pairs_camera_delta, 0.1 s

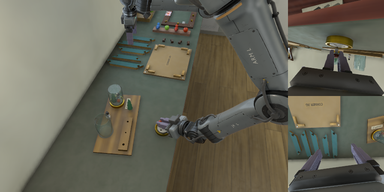R -61 -314 1094, 4 66 75, -14 75 -65, 94. L 80 121 946, -63 -7 77, -65 59 -48, 17. Base. Camera 1657, -4 -66 -75

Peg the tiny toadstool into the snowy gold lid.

R: position x=+0 y=+0 z=+0 | L: position x=+1 y=+2 z=+1 rotation rx=-0.4 ry=+0.2 rz=-0.1 grip=-9 | base forward=+0 left=+0 turn_left=+0.0
